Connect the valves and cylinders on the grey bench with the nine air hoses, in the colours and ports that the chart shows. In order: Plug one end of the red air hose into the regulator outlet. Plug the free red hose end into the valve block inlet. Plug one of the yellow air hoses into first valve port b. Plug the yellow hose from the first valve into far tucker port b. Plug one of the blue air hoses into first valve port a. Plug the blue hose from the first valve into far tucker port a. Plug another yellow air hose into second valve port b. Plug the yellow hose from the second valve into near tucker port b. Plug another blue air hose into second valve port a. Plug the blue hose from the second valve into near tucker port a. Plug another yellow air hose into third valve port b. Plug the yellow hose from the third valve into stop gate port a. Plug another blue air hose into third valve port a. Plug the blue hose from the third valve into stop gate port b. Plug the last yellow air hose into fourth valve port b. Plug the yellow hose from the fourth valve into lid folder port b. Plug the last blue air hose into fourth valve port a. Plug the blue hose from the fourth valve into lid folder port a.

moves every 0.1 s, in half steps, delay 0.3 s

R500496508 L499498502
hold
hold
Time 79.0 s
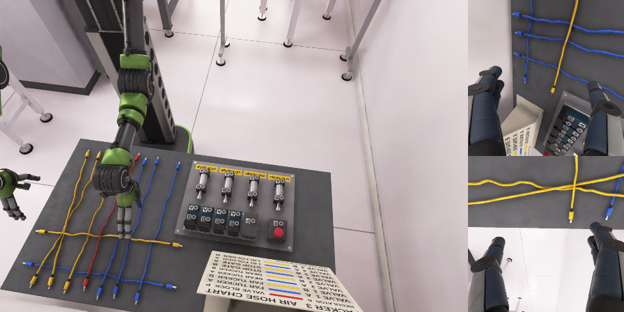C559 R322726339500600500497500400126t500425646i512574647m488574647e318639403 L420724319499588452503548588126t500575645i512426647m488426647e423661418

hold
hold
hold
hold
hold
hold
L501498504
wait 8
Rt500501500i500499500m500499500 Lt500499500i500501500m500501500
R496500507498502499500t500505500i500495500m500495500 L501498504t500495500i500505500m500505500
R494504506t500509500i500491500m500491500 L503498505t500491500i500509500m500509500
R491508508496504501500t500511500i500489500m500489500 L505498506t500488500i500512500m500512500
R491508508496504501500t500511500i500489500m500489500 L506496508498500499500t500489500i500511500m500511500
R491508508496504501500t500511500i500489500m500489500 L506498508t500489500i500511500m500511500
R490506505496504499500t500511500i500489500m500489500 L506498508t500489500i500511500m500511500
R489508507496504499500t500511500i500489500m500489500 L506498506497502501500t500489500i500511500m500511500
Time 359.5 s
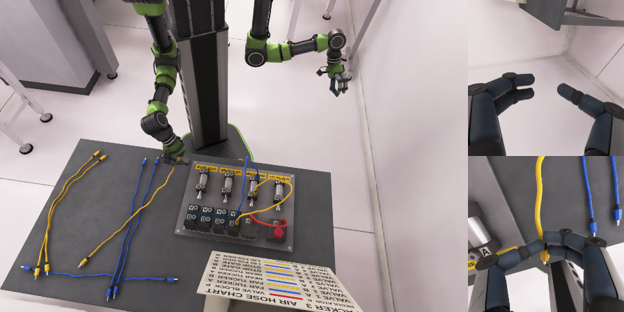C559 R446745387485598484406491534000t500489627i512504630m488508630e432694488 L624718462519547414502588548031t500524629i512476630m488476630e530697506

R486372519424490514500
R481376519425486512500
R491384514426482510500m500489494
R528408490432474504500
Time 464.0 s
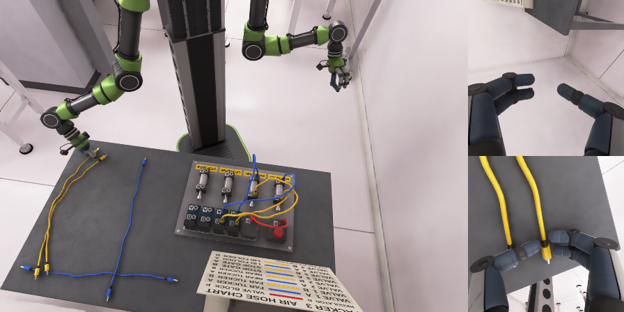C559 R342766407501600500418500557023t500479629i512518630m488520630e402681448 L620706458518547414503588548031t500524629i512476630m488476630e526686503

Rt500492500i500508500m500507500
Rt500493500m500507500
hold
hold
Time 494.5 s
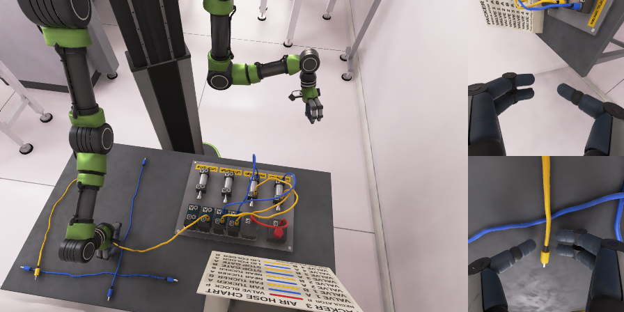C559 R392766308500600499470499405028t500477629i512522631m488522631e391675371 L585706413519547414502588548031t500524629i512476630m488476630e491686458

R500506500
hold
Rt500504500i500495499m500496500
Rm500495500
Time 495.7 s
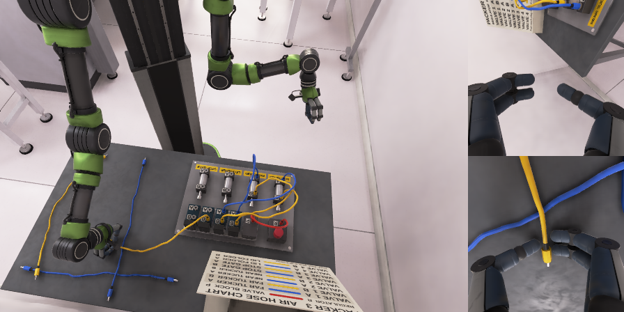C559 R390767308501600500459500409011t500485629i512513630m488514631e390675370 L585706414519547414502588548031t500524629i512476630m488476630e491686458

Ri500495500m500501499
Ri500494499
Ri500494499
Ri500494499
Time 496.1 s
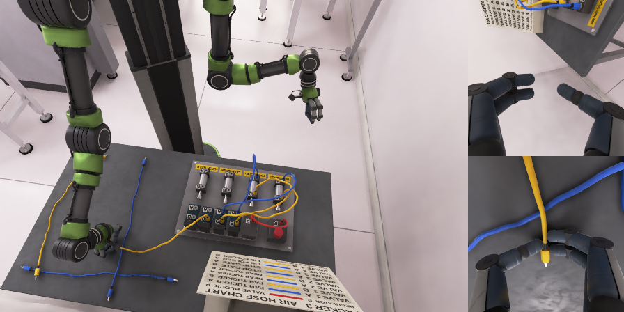C559 R390767308501600500459500409006t500487630i512509631m488512631e390675370 L585706414519547414502588548031t500524629i512476630m488476630e491686458

Ri500494499
Rt500503498i500497498m500497499
R501500504t500510494i500493495m500493496
R501492504t500515490i500489492m500488494
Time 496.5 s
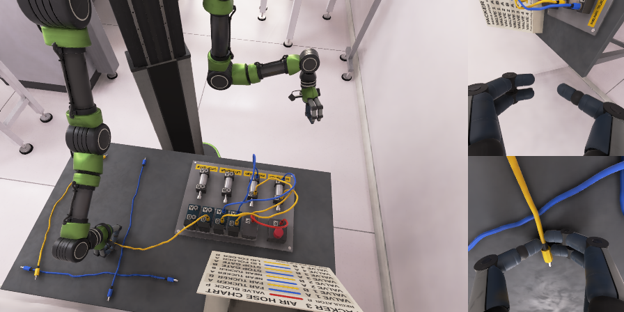C559 R390767308501600500459500409006t500486629i512505631m488513631e390675370 L585706413519547414502588548031t500524629i512476630m488476630e491686458

R499482502500504500500t500516490i500488492m500488494
R499468502497524501500
R499456502493548502500
R499446504491568501500m500489494
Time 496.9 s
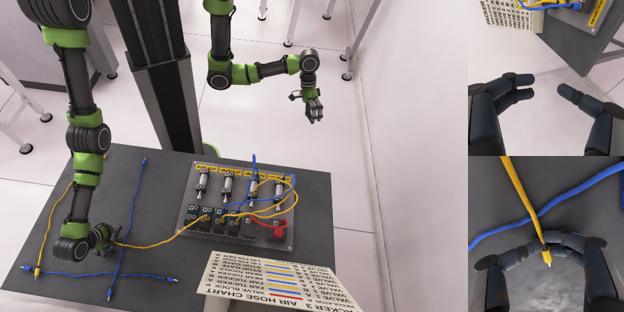C559 R390767308501600500459500409002t500488628i512504630m488511630e390676371 L585706413519547414502588548031t500524629i512476630m488476630e491686458

R499444504491574501500
R499458504494556500500
hold
Rt500511493i500491494m500491495
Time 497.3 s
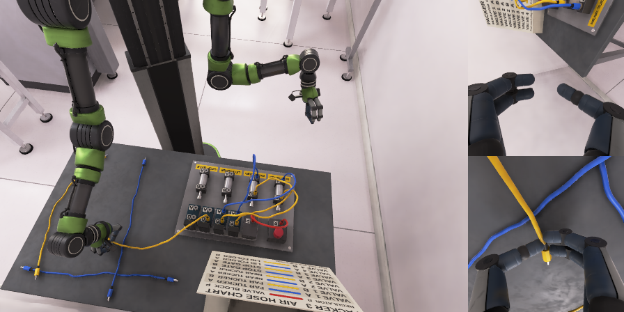C559 R390760308499600497437497422001t500489628i512504630m488511630e390680380 L585706413519547414502588548031t500524629i512476630m488476630e491686458

Rt500510494i500491495m500492496
Ri500492495m500493496
Rt500509495
Rt500510494m500493496
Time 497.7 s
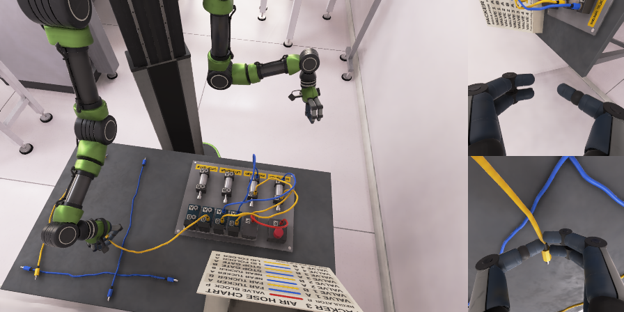C559 R390756308498600495424495436001t500489628i512504630m488511630e390681383 L585706414519547414502588548031t500524629i512476630m488476630e491686458

Ri500491495
R511492504494500498500t500511494m500492496
R533480508487502494500t500511493i500490494
R560462517479502487500m500491495
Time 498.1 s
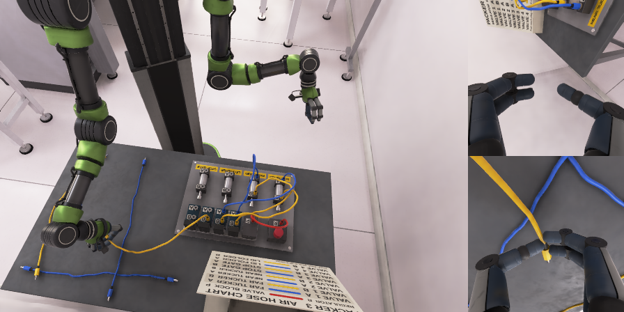C559 R390756308498600495423495436001t500489628i512504630m488510630e390681383 L585706413519547414502588548031t500524629i512476630m488476630e491686458

R580440527474502482500t500512492i500489493
R589422536471500478500m500490495
R592408541470498476500t500513492i500488493
R589402544472496477500t500513491i500488492m500490494
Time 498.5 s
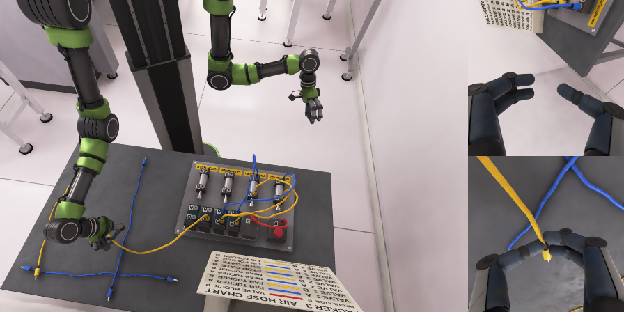C559 R396753309502599488423494437001t500489628i512504631m488510630e392683392 L585706413519547414502587548031t500524629i512476630m488476630e491686458

R584398545474496477500m500489494
R580396546476496476500t500513491
R576394545476496476500
R570400543478494476500
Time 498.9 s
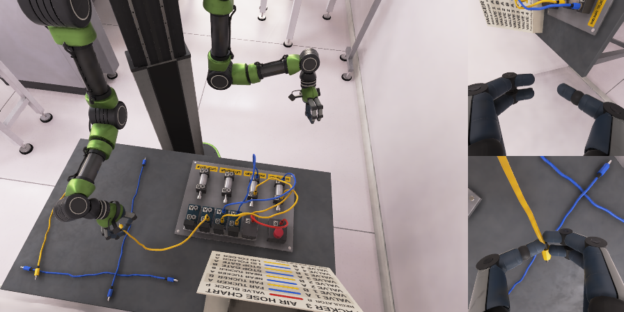C559 R411739315514595472422493437000t500490627i512504630m488510630e394686408 L585706414519547414502588548031t500524629i512476630m488476630e491686458

R559412539481494479500
R543436530486496485500
R524462518
hold
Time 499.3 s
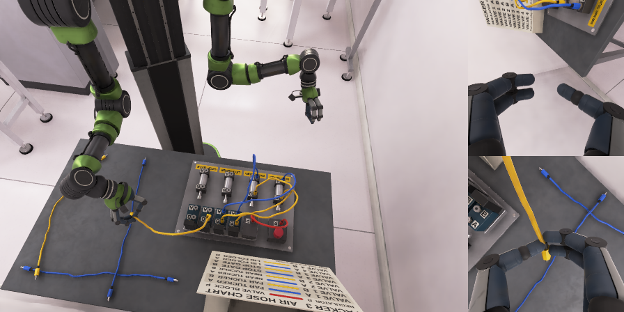C559 R423722322526588461423494436000t500490627i512504630m488510630e394686419 L585706413519547414502588548031t500524629i512476630m488476630e491686458

hold
hold
hold
hold
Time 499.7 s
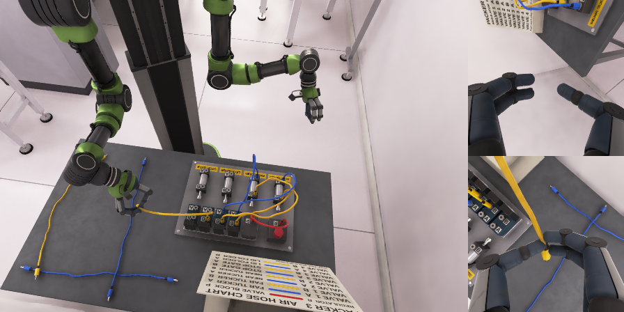C559 R428716325531585457424495436000t500490627i512504630m488510630e394686422 L585706414519547414502588548031t500524629i512476630m488476630e491686458

hold
hold
Ri500487492
hold
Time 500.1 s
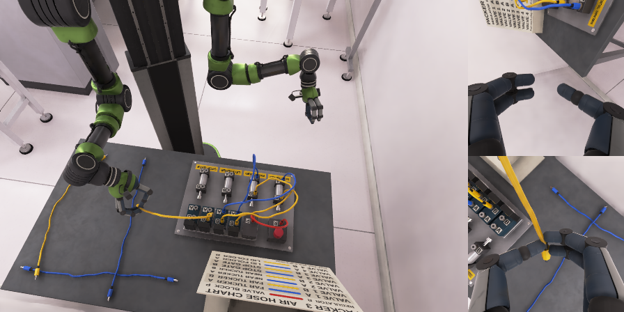C559 R428716325531585457424495436000t500490627i512504631m488510630e394686421 L585706413519547414502588548031t500524629i512476630m488476630e491686458

hold
B496499500
R497498503 B486496500
B471491500
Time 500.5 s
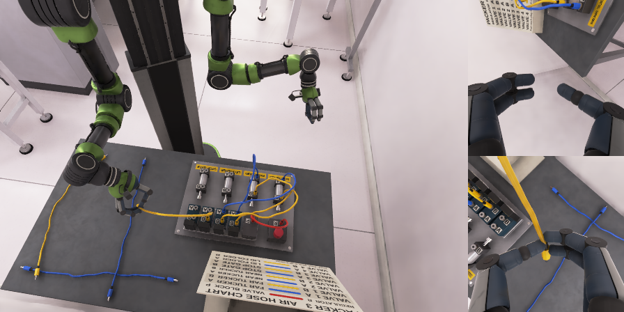C559 R428716325531585457424495436000t500490626i512505631m488510630e394686421 L585706413519547414502588548031t500524629i512476630m488476630e491686458

B456486500
B446484500
B443483500
B446483500
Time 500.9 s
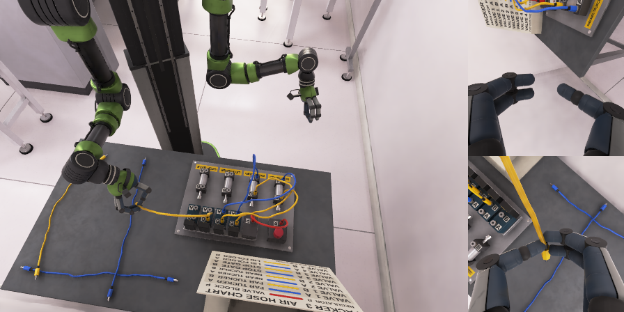C559 R424716330530585457424495436000t500491626i512505631m488510630e387686430 L582707418519548414502587549031t500524629i512476630m488476630e484686466

B453485500
Rt500512493 B466490500
R507504490 B482495500
hold
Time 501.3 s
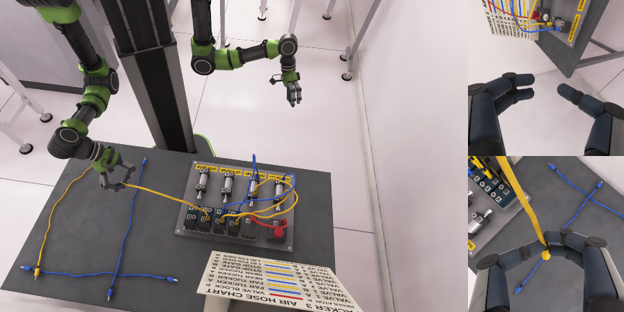C559 R406715350531584456424495436000t500491626i512505631m488510630e372686447 L564706439519547414502588548031t500524629i512476630m488476630e469686484

hold
hold
hold
hold
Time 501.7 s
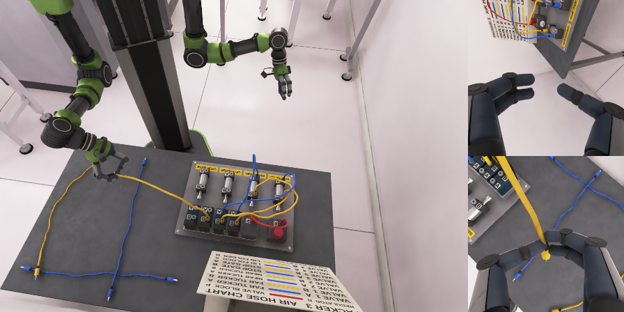C559 R402715355531585457424495436000t500491626i512505632m488510630e369686451 L560706443519547414502588548031t500524629i512476630m488476630e466686487

hold
hold
hold
hold
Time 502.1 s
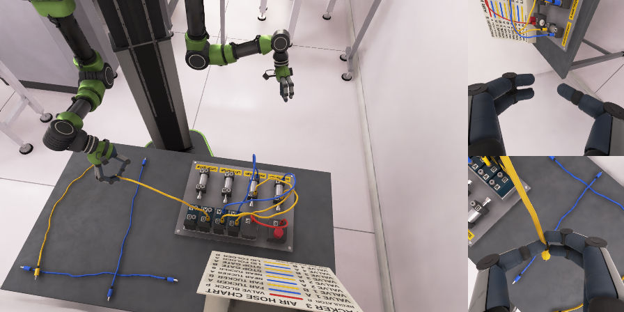C559 R403716354531585457424495436000t500491626i512505632m488510630e370686451 L561706443519547414502588548031t500524629i512476630m488476630e466686487

R501506498e500506500 L500506500e500506500
R499520502e500522500 L499520502e500522500
R497538503e500540500 L497538503e500540500
R497552503e500552500 L497552503e500552500
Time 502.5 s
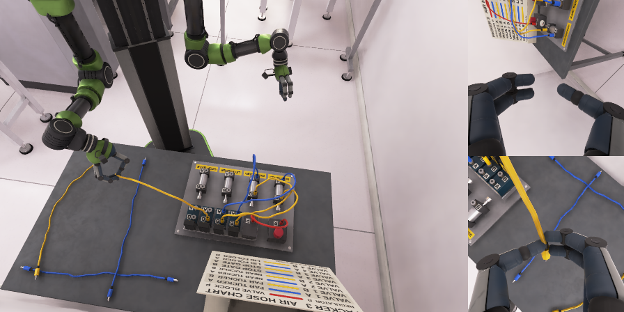C559 R403716354531585457424495436000t500491626i512505632m488510630e369686451 L561706443519547414502588548031t500524629i512476630m488476630e466686487

R497556501e500556500 L497554501e500556500
R500548500e501550498 L500546500e502550501
Re500534500 L500530500e502534501
R499512502
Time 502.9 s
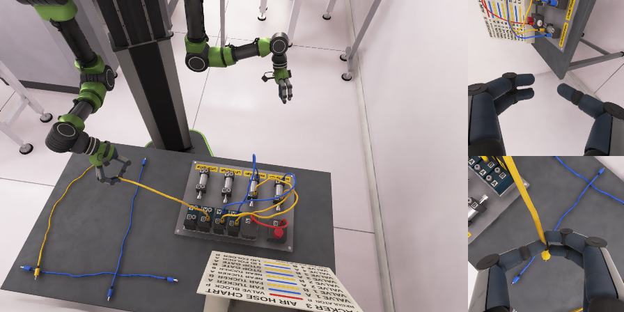C559 R402722354531585457424495436000t500491626i512505632m488510630e369693451 L560713443519547414502588548031t500524629i512476630m488476630e466693487

hold
hold
hold
hold
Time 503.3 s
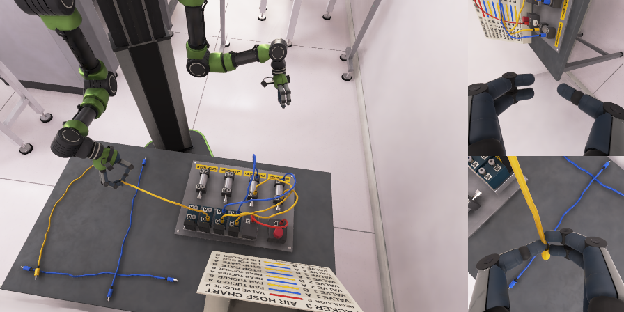C559 R403727354531585457424495436000t500491626i512505632m488510630e369697451 L561718443519547414502588548031t500524629i512476630m488476630e466697487

R522498517495498494500
R549498538489494488500
R581496563483490480500
R602494582477486474500t500511494i500487491m500490494
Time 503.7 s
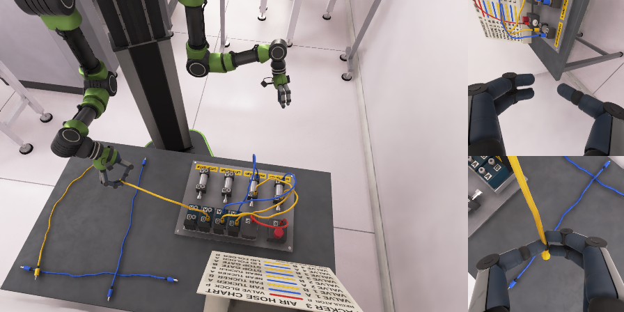C559 R403727354531585457424495436000t500491626i512505632m488510630e369697451 L561718443519547414502588548031t500524629i512476630m488476630e466697487

R616490593474484471500
R623490597472484468500t500512493m500489494
R628488592473484466500
R633488583471482464500i500486491
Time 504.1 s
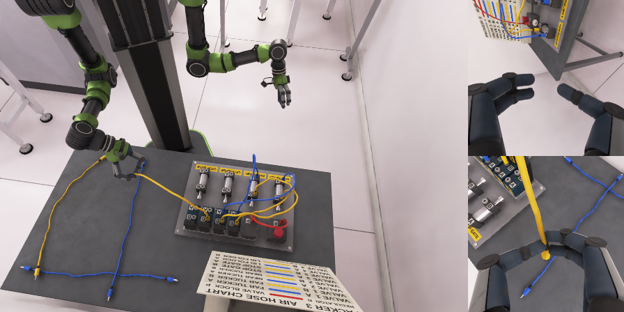C559 R418726365544575450427497431000t500491626i512505632m488510630e366695465 L561718443519547414502588548031t500524629i512476630m488476630e466697487

R639488566471482464500i500486490m500489493
R643492551471482464500
R649496538471484466500
R652506529470486468500
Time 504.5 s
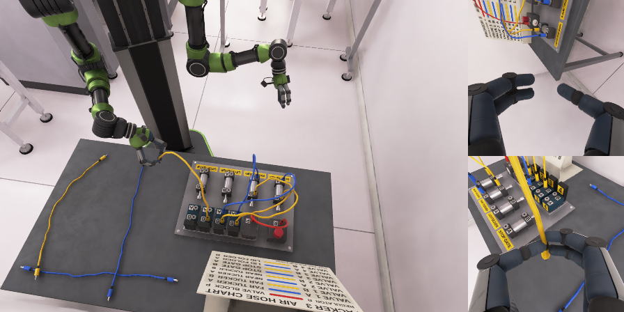C559 R440724379560558445433498425000t500491626i512505632m488510630e354692472 L561718443519547414502588548031t500524629i512476630m488476630e466697487

R643528517471490472500
R625550508476492478500
R591562497482496484500
R559562491
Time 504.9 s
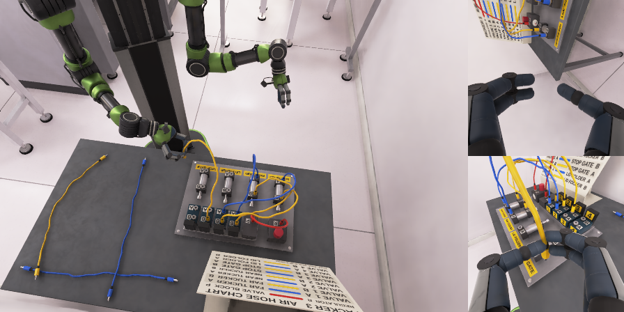C559 R464724384573537442439497421000t500492626i512505632m488510630e351694461 L561718443519547414502588548031t500524629i512476630m488476630e466697487

R536558486
R523552486t500510494i500487491m500490494
R513536492t500507497i500490494m500493496
R506520495t500504499i500493495m500495497
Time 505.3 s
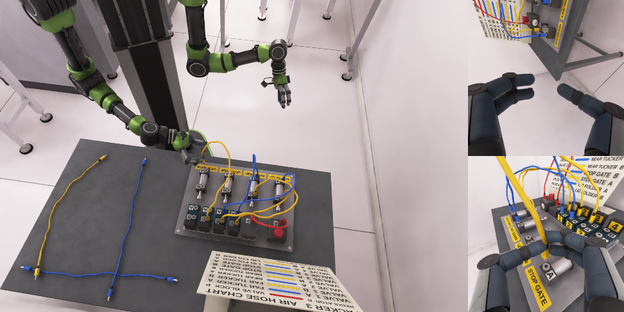C559 R477733383576527441440495420000t500492626i512505632m488510630e358696453 L561718443519547414502588548031t500524629i512476630m488476630e466697487

hold
hold
hold
hold
